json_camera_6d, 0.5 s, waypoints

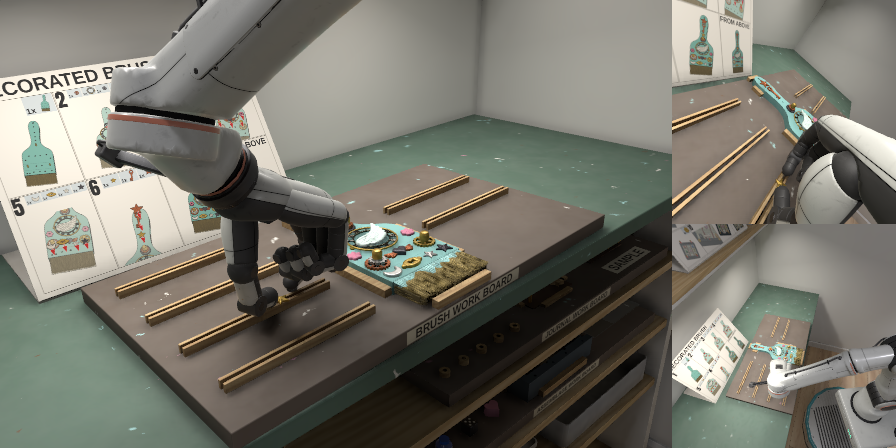R -61 88 715, 6 90 43, 58 -39 72, 7, tips 24 46 154, 25 87 156, 9 62 105, -14 57 94, -30 56 84. Base. Camera 1205, -4 -91 -41
{"arm": {"position": [-0.061, 0.088, 0.715], "rotation": [-0.811, -0.208, 0.547, 0.582, -0.385, 0.716], "gripper": 0.007, "thumb": [0.024, 0.046, 0.154], "index": [0.025, 0.087, 0.156], "middle": [0.009, 0.062, 0.105], "ring": [-0.014, 0.057, 0.094], "little": [-0.030, 0.056, 0.084]}, "base": [0.000, 0.000, 0.000]}

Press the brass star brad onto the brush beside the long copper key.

{"arm": {"position": [-0.061, 0.090, 0.716], "rotation": [-0.806, -0.212, 0.553, 0.589, -0.379, 0.713], "gripper": 0.002, "thumb": [0.024, 0.050, 0.154], "index": [0.025, 0.083, 0.156], "middle": [0.009, 0.062, 0.105], "ring": [-0.014, 0.057, 0.094], "little": [-0.030, 0.056, 0.084]}, "base": [0.000, 0.000, -0.001]}
